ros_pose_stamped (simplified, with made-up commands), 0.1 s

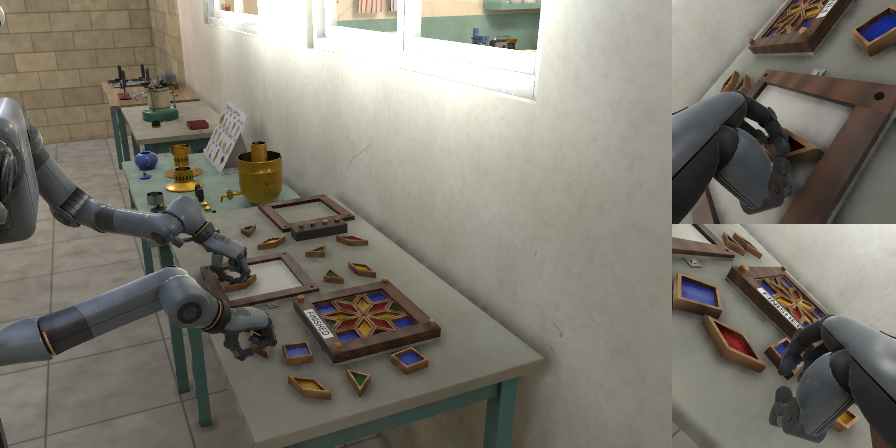R 496 -356 861, 20 4 -98, 96 21 21, 4, tips 17 32 108, 25 60 109, 6 44 75, -13 40 67. L 542 10 838, 7 -4 -100, -89 44 -8, 0, tips 17 -38 107, 25 -54 109, 6 -45 63, -14 -43 56. Base. Camera 242 -1384 1547, 36 86 -37, 92 -39 -2
right_pose: {position: {x: 0.4958, y: -0.3556, z: 0.8611}, orientation: {x: 0.624, y: 0.775, z: 0.080, w: 0.066}}
right_gripper: {position: 0.0036}
right_thumb: {thumb_x: 0.0175, thumb_y: 0.0321, thumb_z: 0.1078}
right_index: {index_x: 0.0251, index_y: 0.0603, index_z: 0.1092}
right_middle: {middle_x: 0.0056, middle_y: 0.0440, middle_z: 0.0750}
right_ring: {ring_x: -0.0131, ring_y: 0.0401, ring_z: 0.0668}
left_pose: {position: {x: 0.5415, y: 0.0104, z: 0.8379}, orientation: {x: -0.527, y: 0.849, z: -0.034, w: 0.020}}
left_gripper: {position: 0.0000}
left_thumb: {thumb_x: 0.0166, thumb_y: -0.0379, thumb_z: 0.1069}
left_index: {index_x: 0.0246, index_y: -0.0539, index_z: 0.1085}
left_middle: {middle_x: 0.0056, middle_y: -0.0452, middle_z: 0.0635}
left_ring: {ring_x: -0.0136, ring_y: -0.0432, ring_z: 0.0562}
base: {forward: 0.0000, left: 0.0000, turn_left: 0.000}

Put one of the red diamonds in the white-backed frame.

right_pose: {position: {x: 0.4958, y: -0.3554, z: 0.8612}, orientation: {x: 0.624, y: 0.775, z: 0.080, w: 0.066}}
right_gripper: {position: 0.0037}
right_thumb: {thumb_x: 0.0176, thumb_y: 0.0320, thumb_z: 0.1078}
right_index: {index_x: 0.0251, index_y: 0.0604, index_z: 0.1093}
right_middle: {middle_x: 0.0056, middle_y: 0.0444, middle_z: 0.0748}
right_ring: {ring_x: -0.0131, ring_y: 0.0401, ring_z: 0.0669}
left_pose: {position: {x: 0.5417, y: 0.0106, z: 0.8369}, orientation: {x: -0.528, y: 0.849, z: -0.035, w: 0.020}}
left_thumb: {thumb_x: 0.0182, thumb_y: -0.0431, thumb_z: 0.1044}
left_index: {index_x: 0.0246, index_y: -0.0489, index_z: 0.1056}
left_middle: {middle_x: 0.0056, middle_y: -0.0452, middle_z: 0.0634}
left_ring: {ring_x: -0.0134, ring_y: -0.0427, ring_z: 0.0566}
